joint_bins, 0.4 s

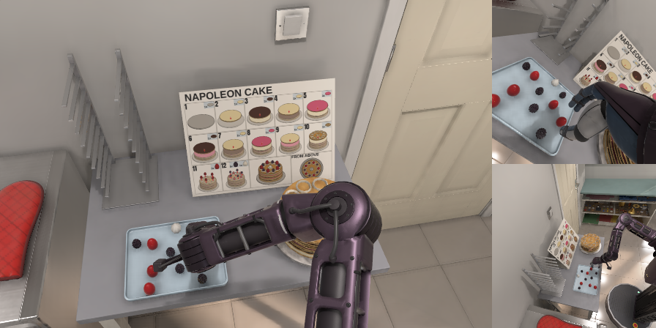R joints 110 16 -120 118 56 -63 105, 461 39 927, 0 0 -100, 98 19 0, 35, tips 13 16 105, 20 63 106, 5 63 105, -8 34 55, -18 33 50. Torso joints 630. Base. Camera 43 -89 1721, 65 3 -76, 3 -100 -1

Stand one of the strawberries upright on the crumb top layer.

103 132 111 98 102 151 120 109 128 128 128 128 128 128 128 128 128 128 128 128 128 128 128 128 128 128 128
